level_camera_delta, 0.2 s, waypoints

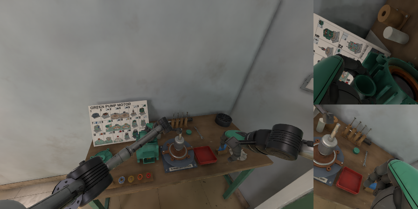R 278 415 278, 1 100 0, -2 1 100, 27, tips 15 18 124, 15 76 125, 6 44 74, -10 40 66, -21 39 59. L -41 569 479, -40 91 -10, 13 -5 -99, 27, tips 16 -31 124, 25 -71 125, 7 -76 125, -10 -43 56, -22 -42 51. Base. Camera 733, 0 56 83, 100 0 0

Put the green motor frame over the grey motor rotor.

R500499498500500500499t500500500i500499500m500500499r500500500l500500500 L501492492505500499485t504461480i497521494m499521493r500500500l500500500 B500500500
